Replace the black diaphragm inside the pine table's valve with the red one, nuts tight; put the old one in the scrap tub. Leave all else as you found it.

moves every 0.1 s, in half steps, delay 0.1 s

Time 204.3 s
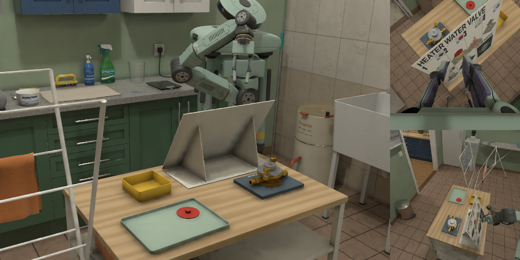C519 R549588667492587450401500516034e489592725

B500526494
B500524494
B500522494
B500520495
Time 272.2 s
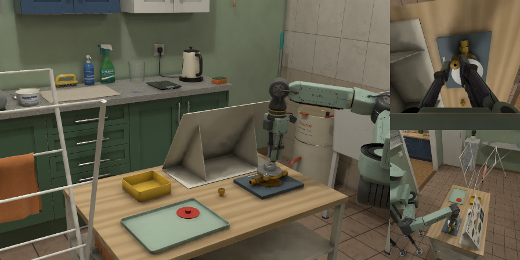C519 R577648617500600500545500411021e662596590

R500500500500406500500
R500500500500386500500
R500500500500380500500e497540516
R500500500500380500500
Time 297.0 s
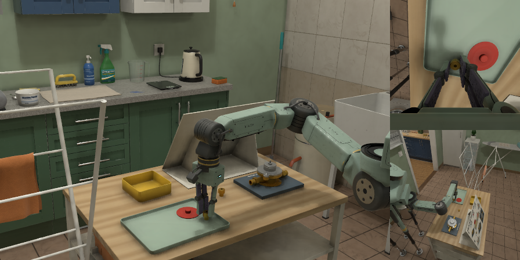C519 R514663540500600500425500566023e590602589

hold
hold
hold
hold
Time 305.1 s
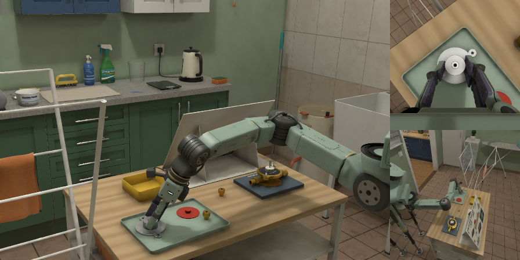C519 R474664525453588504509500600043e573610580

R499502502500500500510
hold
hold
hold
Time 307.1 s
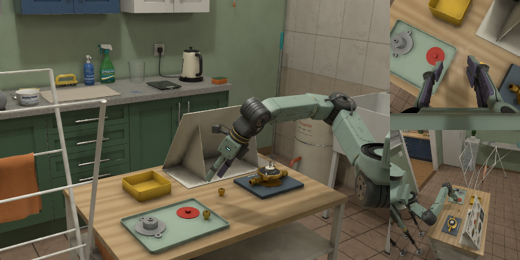C519 R522642563456588521550504586053e626599597

R598486580491528489500
R600484581490528486500
R602484582490528484500
R601488583490528484500
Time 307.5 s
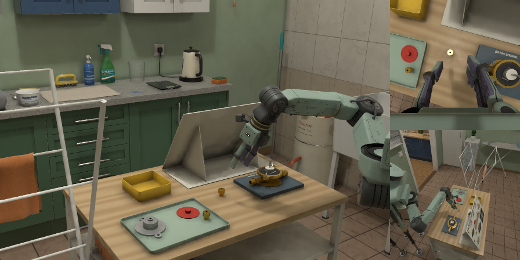C519 R544639581467592523568506573053e647601596

R599494583490526484500
R592506578492524485500
R579520566495520488500
R552540542499514491500
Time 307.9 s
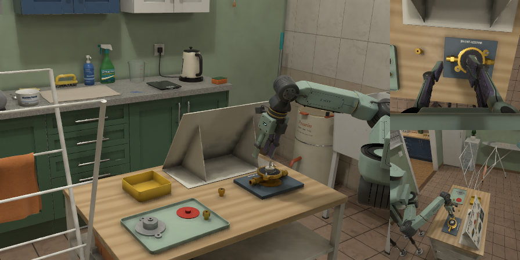C519 R565638598481596521581503559053e663602591

R526552523499508496500
R510546509
R504530501e503516503
R500514500e499510504
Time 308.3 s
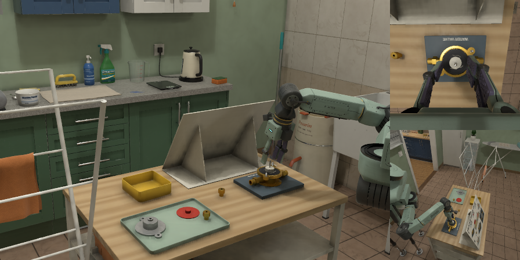C519 R572647604486597521585501553053e669607590

R498504499e497506503
hold
hold
R500512500500502500490
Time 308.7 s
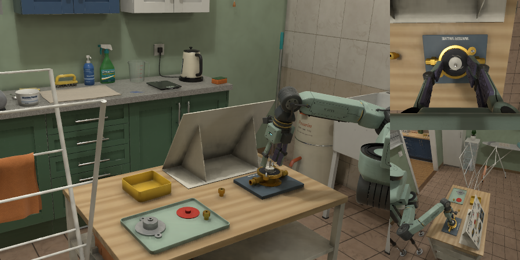C519 R572649604486597521585500553053e669608591

R499524502
R499522502
R499514502
R500508500
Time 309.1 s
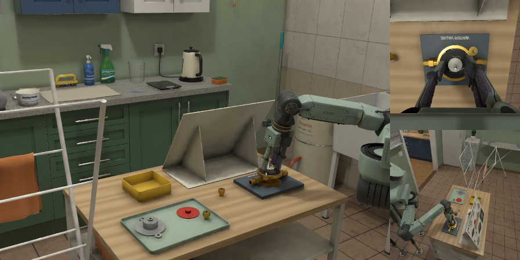C519 R572652604487597521585500553043e669610591

hold
R500500500
hold
R500500500500500500484
hold
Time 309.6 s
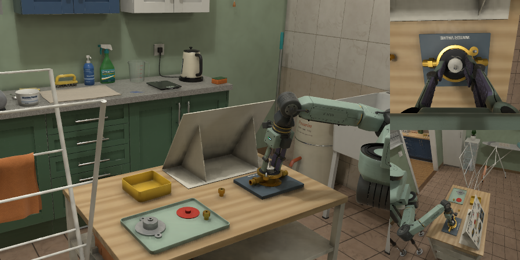C519 R572653605487597521585500553043e669610591

hold
hold
hold
hold
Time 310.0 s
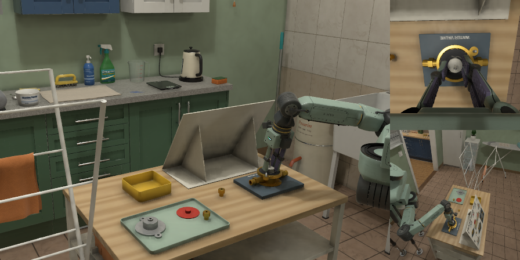C519 R572653605487597521585500553031e669610591

R500496500
R500484500
R497472497500498500500
R486460485501494498500
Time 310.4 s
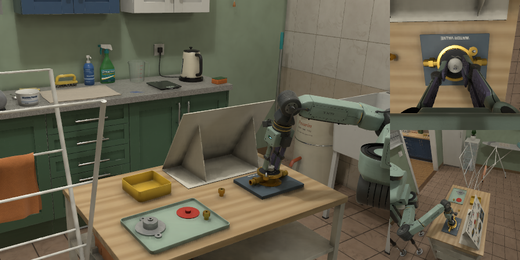C519 R572650604486597521585500553031e669609591

R472458470499488497500
R447466445499482497500
R426482423498478499500
R417496412498474499500
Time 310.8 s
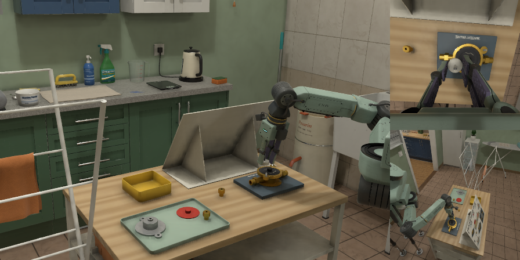C519 R564643595486597519579499561031e662604593

R417506408498472499500
R413510406498470499500
R413512406498468499500
R414512409497468501500e394502508
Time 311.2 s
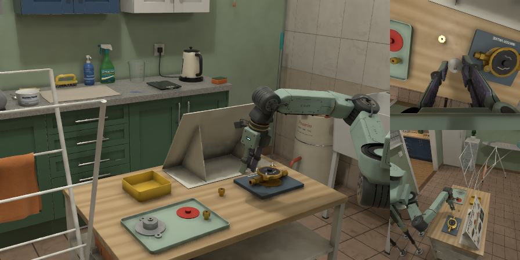C519 R545644576484597515564499576031e642600597

R413512406499466502500
R414514409499468502500
R413514406499468502500
R414514409499468502500
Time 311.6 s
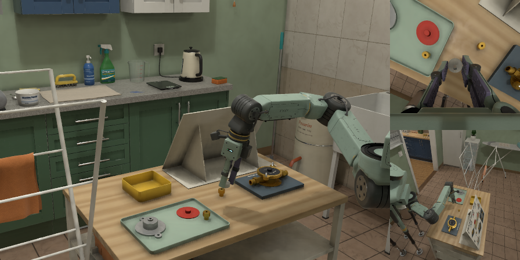C519 R527647556481598510544499590031e618599596

R415516407499468504500
R414522409499472504500
R418532415501474504500
R429550426501476504500
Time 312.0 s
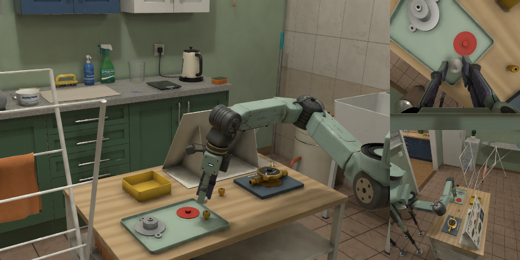C519 R509651536478597505523500597031e595599590

R447562445501478504500e440540478
R471558472
R490548491499496502500
R499530502499498502500
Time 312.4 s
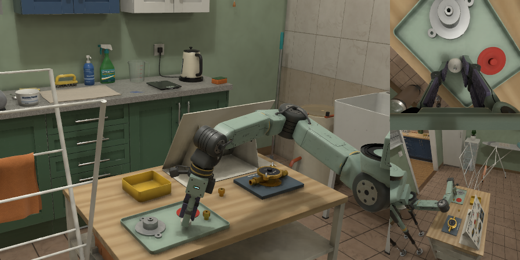C519 R499663525476597503511499599031e581606584

R499518502
R499508502
hold
hold
R501502503501500498512
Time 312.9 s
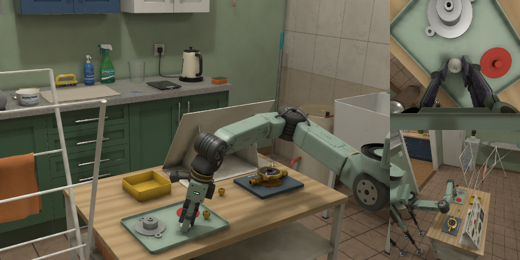C519 R499667526475597503510500599031e581608585

hold
hold
hold
hold
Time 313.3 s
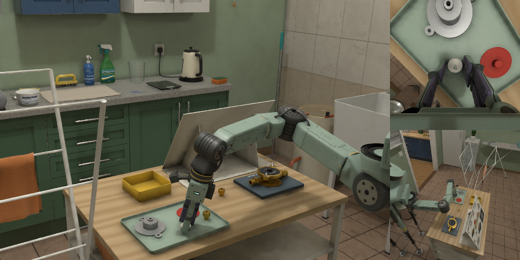C519 R499667526476597503510500599043e581608585

hold
R500492500
R500480500
R500464500
R500452500
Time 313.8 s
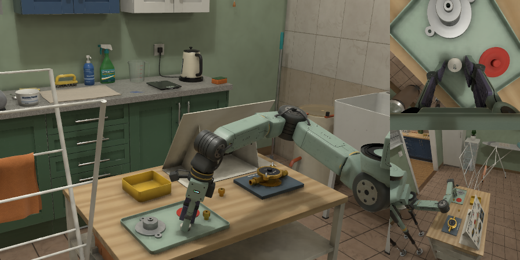C519 R499665526476597503510499599043e581607585

R511444512501506503500
R530438531502514507500
R552448553503520511500
R573468574506524515500
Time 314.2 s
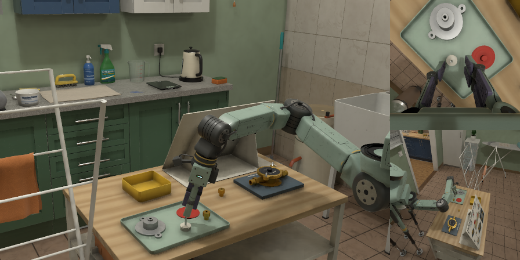C519 R502653529473596505515499599043e586601586

R584484584507526517500e618494545
R588488590506528519500
R588490590503528518500
R586492591500528513500
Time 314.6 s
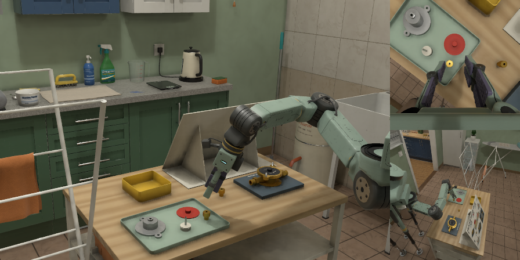C519 R519648546463592515534498594043e611599595

R588492592497530510500
R584490591494530504500
R583488592490530497500
R583488592487530489500
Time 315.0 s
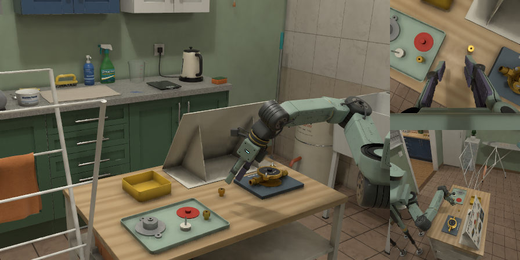C519 R537645565459589522553504585043e640603598

R582488592486530485500
R583488594485530480500
R579490593484528478500e547502486
R578492591484526478500e536498486
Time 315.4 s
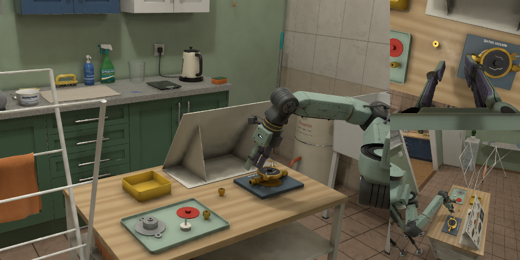C519 R556643585472594520571506570043e658605594

R568508581488524479500e526500490
R555532564491524482500
R533548540495518488500
R513548517
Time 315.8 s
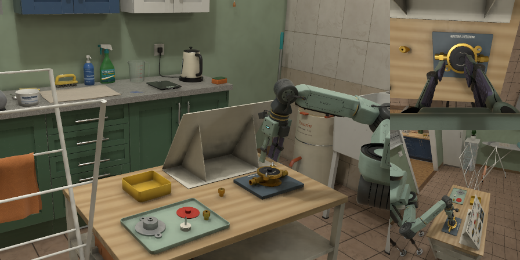C519 R570644602489598514583502556043e665606592

R503538503
R500526500
R500514500
hold
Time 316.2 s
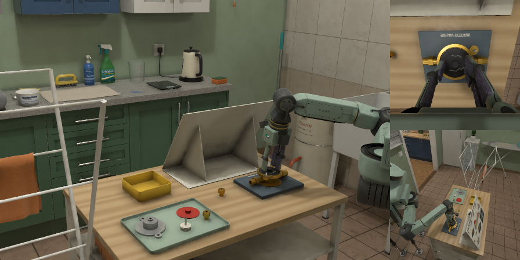C519 R572653604491599514585500553043e666610592

hold
hold
R500500500500500500470
hold
hold
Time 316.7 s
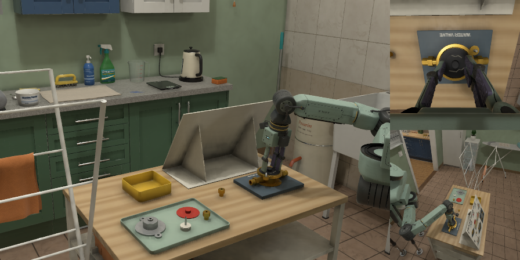C519 R572653604492599514585500553041e666610593

hold
hold
hold
hold
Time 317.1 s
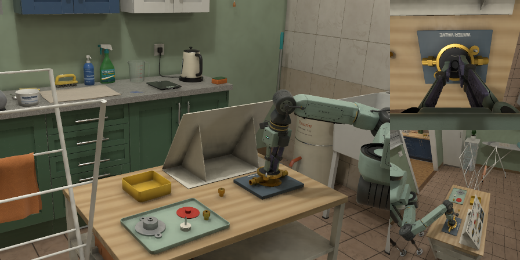C519 R572653604492599514585500553017e666610593

hold
R500492500500500500495
R500478500
R493460496
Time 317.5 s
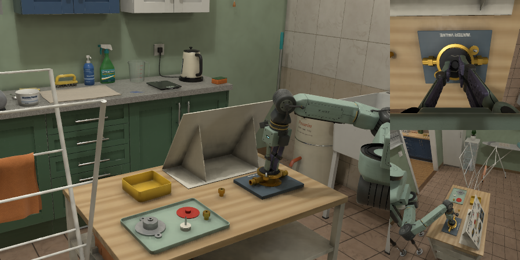C519 R572652605491599514585500553016e666610592

R483444486501496503500
R461446471504492506500
R434462451506490506500
R410482441506490506500
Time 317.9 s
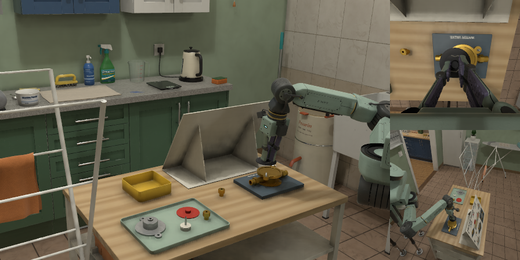C519 R566642600488598516583501556016e662604592

R396496439506490508500
R390502443505490510500
R386504450507488511500e399492513
R380506457507488511500e392496509
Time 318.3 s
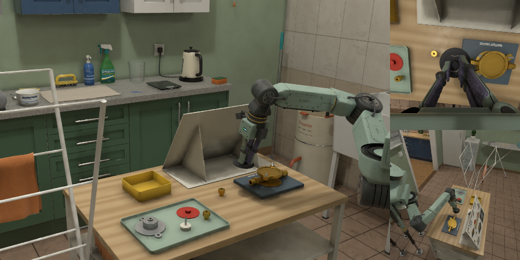C519 R544640587482597519578502562016e644598596

R376506466510488509500
R375504476509488511500
R375504484509488511500
R372506492509488511500
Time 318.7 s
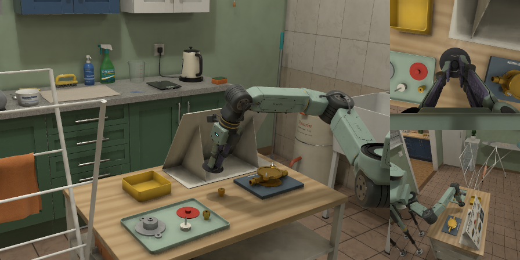C519 R514642580473594523571503570016e615597595

R372506500511488510500
R375506508511488510500
R374504513510490509500
R377514521510490509500
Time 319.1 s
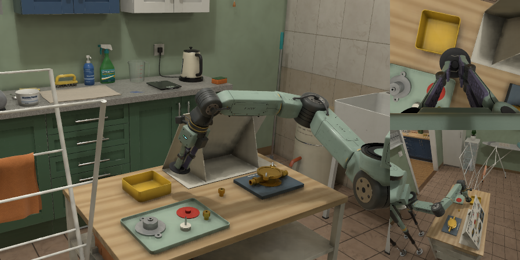C519 R490643580467591526566502575016e599598591

R384528525510490509500
R408550525510492509500
R441572519510494508500
R471578512506494506500
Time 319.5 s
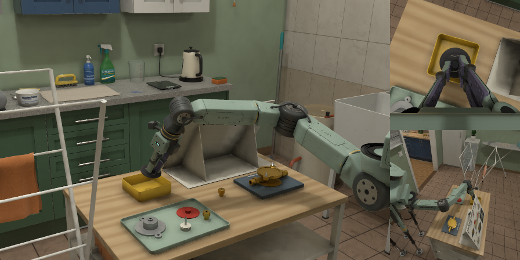C519 R467652585460587530560500580016e580606584

R487566506
R499546504
R501528503
R502516501
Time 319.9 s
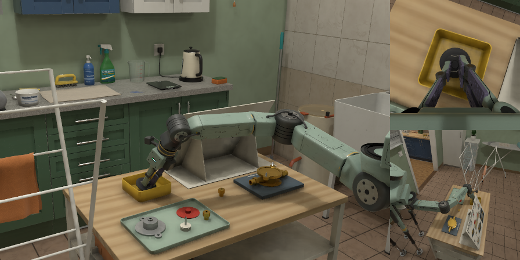C519 R465662585458586530559500581016e579611585

hold
hold
hold
R499500502500500500514
hold
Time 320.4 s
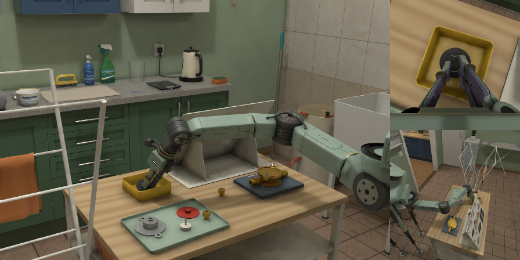C519 R466664585459586530559500581016e580612585

R500500500
hold
hold
hold
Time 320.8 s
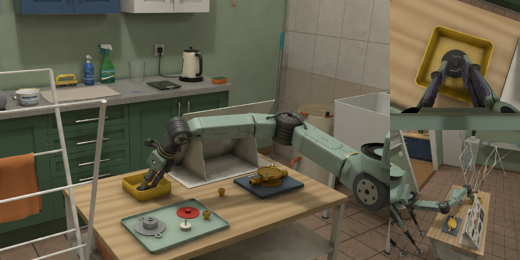C519 R466664585458586530559500581030e580612585

R500492500
R500478500
R503458499500498500500
R506440496499492502500
R518432485499486504500
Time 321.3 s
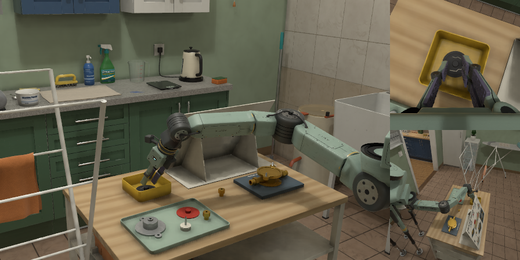C519 R466659585458586530559500581030e580610585

R534434467498482506500
R553460446495482503500
R570494428494480498500
R579520419494480487500
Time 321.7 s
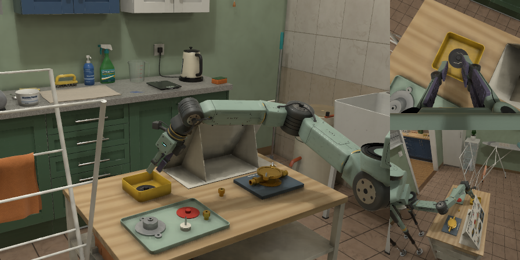C519 R475646577452585522547504588030e592604590

R584530412492480472500
R579530412490482461500e489500494
R575532413489484456500
R563540428488484458500
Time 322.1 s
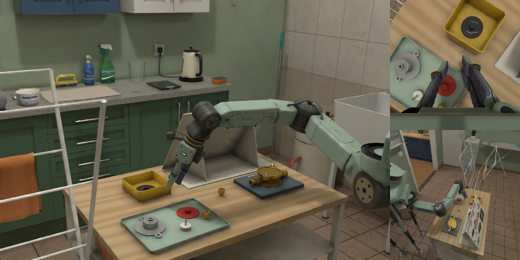C519 R492652558468594511535501594030e592603590

R543546453492488468500
R524546472492492479500
R508534488
R503522497
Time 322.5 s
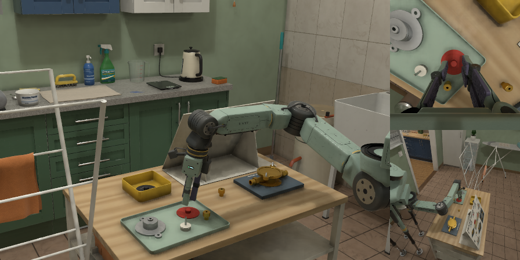C519 R500660549486599504527500596030e588606589

hold
hold
hold
R500510500
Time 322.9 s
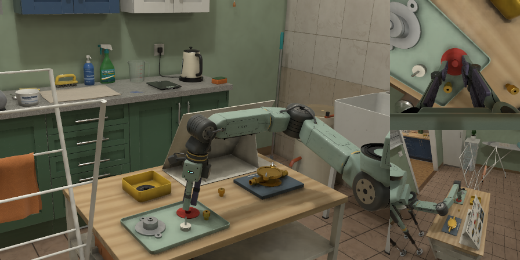C519 R500662549486599504527500596030e588607589

R502520501
R502522501
R502514501
R500506500
